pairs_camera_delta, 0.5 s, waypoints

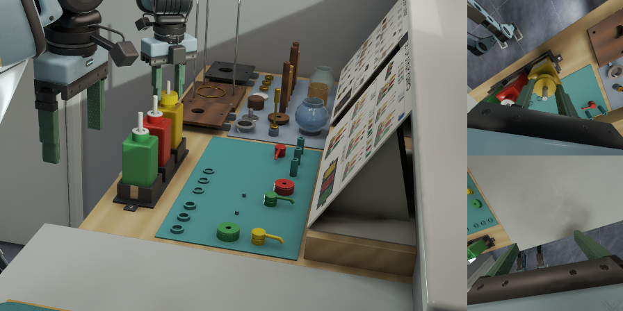R -213 -26 978, -7 90 42, -30 39 -87, 110. L -143 -138 1587, -6 90 43, 82 -19 53, 41. Base. Camera 717, 6 -90 -43

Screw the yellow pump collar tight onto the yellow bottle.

R: position x=+0 y=+0 z=+0 | L: position x=-1 y=+1 z=+0 grip=+15 | base forward=+0 left=+0 turn_left=+0.0
